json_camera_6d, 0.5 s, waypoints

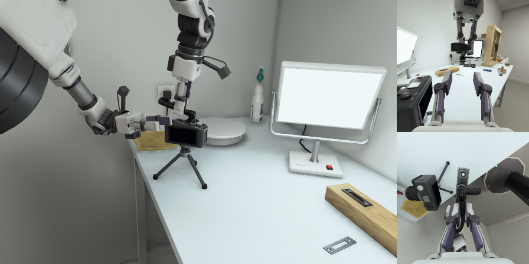R -46 -62 826, -19 89 42, -29 35 -89, 10. L -102 -24 881, 87 4 -50, -49 29 -82, 46. Camera 495, 3 -94 -35
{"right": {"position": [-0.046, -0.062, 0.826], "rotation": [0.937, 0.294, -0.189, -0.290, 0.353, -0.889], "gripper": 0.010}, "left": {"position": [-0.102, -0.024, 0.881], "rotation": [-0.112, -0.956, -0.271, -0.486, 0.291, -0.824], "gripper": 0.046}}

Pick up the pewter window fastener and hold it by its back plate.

{"right": {"position": [-0.078, -0.070, 0.842], "rotation": [0.903, 0.342, -0.259, -0.376, 0.338, -0.863], "gripper": 0.000}, "left": {"position": [-0.101, -0.023, 0.880], "rotation": [-0.117, -0.955, -0.274, -0.482, 0.296, -0.824], "gripper": 0.046}}
